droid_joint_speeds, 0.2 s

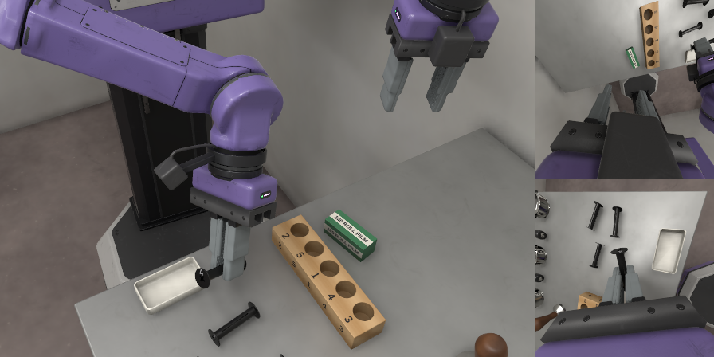R joints 111 14 59 90 -71 -86 -15, 578 -73 889, 39 -26 -88, -85 -47 -24, 10. L joints 146 7 19 75 16 -94 27, 555 170 1063, -9 -5 -99, -29 -95 7, 46. Torso joints 696. Camera 960 -190 1457, -63 28 -72, 39 92 2

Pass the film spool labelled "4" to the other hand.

[0.07, -0.30, -0.03, 0.16, -0.36, -0.09, 0.06, 0.99, -0.25, -0.10, 0.16, -0.21, 0.04, -0.10, -0.17, 0.51, 0.000]
